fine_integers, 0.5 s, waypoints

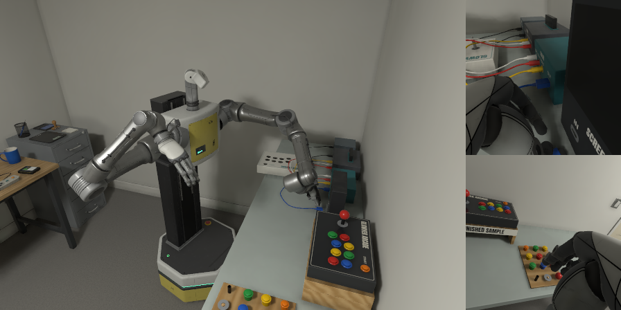R 381 -381 333, 18 18 -97, 94 -33 12, 104, tips 9 -10 133, 25 112 135, 7 113 135, -11 113 131. L 724 135 39, 51 19 -84, 34 -94 0, 2, tips 18 -37 122, 19 -65 124, 7 -47 75, -11 -44 69. Base. Camera 1080 -1024 904, -53 71 -47, 80 60 -1
38100,-38141,33324,-25003,-17965,-3911,10370,876,-999,13307,2488,11226,13492,650,11268,13534,-1137,11309,13134,72392,13495,3934,-28718,-5058,-8558,215,1752,-3741,12201,1895,-6472,12362,669,-4679,7534,-1069,-4372,6882,0,0,0

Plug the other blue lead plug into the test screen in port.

38120,-38171,33304,-25010,-17971,-3903,10370,877,-993,13309,2491,11221,13493,655,11266,13535,-1140,11305,13136,70607,11540,4526,-28065,-6663,-8340,1184,1622,-3069,12202,1776,-7031,12367,672,-4671,7907,-1074,-4365,7125,-4,-2,0
